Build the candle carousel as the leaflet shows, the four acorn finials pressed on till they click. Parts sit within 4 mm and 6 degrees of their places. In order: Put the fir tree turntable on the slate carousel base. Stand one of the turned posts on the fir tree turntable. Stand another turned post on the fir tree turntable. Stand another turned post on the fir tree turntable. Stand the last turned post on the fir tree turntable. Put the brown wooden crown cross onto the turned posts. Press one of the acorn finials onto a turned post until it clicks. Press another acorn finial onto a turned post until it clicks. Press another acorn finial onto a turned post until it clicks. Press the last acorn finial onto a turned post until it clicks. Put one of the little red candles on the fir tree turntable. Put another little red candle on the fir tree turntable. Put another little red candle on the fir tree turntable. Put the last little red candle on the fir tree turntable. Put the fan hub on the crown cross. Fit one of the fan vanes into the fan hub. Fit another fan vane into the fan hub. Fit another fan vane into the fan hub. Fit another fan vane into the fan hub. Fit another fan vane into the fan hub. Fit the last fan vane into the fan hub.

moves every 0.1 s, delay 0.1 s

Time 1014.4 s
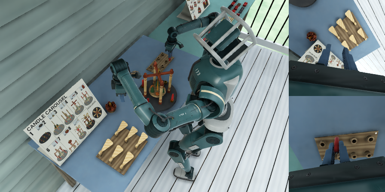C552 R549796569501600501455501411013e616727594 L472731423500600501505501400032e513700365

R490495436e456499501
R489495436e448499497
R489496438e444501493
R489498443e444500489
R490500451
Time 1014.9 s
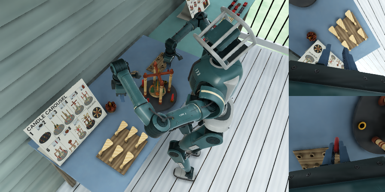C552 R544793536501600501455501411013e588726591 L472731423500600501505501400032e513701365

R490501464
R491502477
R494502487
R496502493
hold
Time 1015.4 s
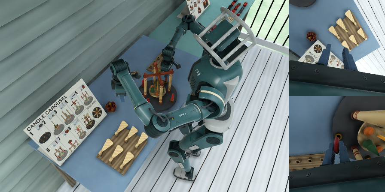C552 R539794522501600500455501411013e575728586 L472731423500600501505501400032e513701366

hold
hold
R500503500
R500506500
R500508500
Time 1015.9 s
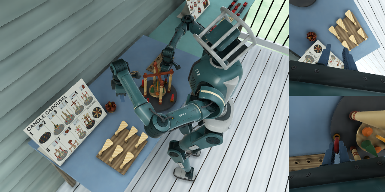C552 R539796521501600500455501411013e574728586 L472731423500600501505501400032e513701366

R500508500
R501508500
R500508500
R500508500
R500508500
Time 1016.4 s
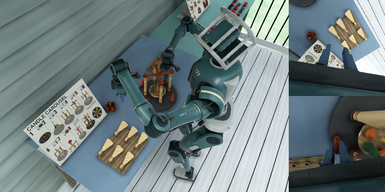C552 R539800521501600500455501411013e574731586 L472731423500600501505501400032e513701366

R500505500
R500502500
hold
hold
R500501500499500500515
hold
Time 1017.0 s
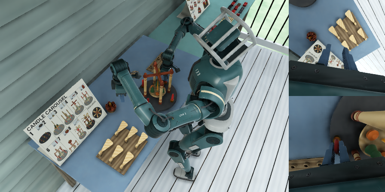C552 R539801521501600500455500411019e574731586 L472731423500600501505501400032e513701366

hold
hold
R500496500 L499500502500500500508
R500488500501500500500 L497500505
R499480500 L493508511
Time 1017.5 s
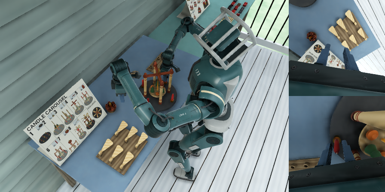C552 R539799522501600500454500411028e574730586 L471731424500600501505501400040e512701366

R499475500 L488521518
R501475503 L483534526
R504478507 L480543531
R509480518 L479548534e482511528
R517480532 L478549534
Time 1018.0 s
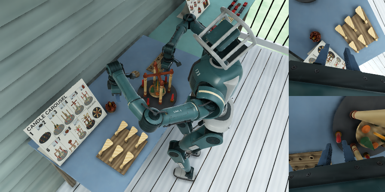C552 R541787525501600500455501411028e579725588 L462749438501600500505500400040e504705377

R523479545 L478548535
R526481553 L478549535
R527483558500500500500 L478549535
R528484559 L478549534
R527485556 L480545532
